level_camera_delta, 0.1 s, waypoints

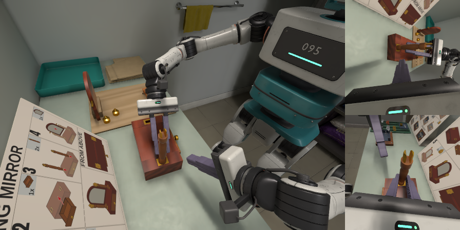R -9 443 291, 15 68 -72, -98 0 -20, 24. L 81 409 237, -48 62 62, -38 -79 49, 0. Base. Camera 1367, 4 70 71, 100 -6 0

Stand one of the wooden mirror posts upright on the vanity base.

R500500500501499500518 L500500500500500500500 B500500500
